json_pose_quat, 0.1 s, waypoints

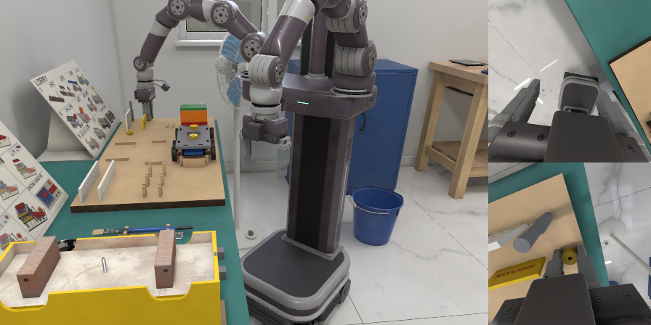R 248 -605 34, 0 0 -100, -80 -60 0, 25. L 524 184 125, 0 0 -100, 0 -100 0, 94. Base. Camera 1187 648 483, -72 -57 -40, -62 78 1
{"right": {"position": [0.248, -0.605, 0.034], "rotation": [0.002, 0.895, -0.447, 0.000], "gripper": 0.025}, "left": {"position": [0.524, 0.184, 0.125], "rotation": [0.000, -1.000, 0.000, 0.001], "gripper": 0.094}, "base": [0.000, 0.000, 0.000]}

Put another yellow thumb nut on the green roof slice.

{"right": {"position": [0.248, -0.603, 0.046], "rotation": [-0.003, 0.894, -0.449, 0.003], "gripper": 0.016}, "left": {"position": [0.523, 0.184, 0.125]}}
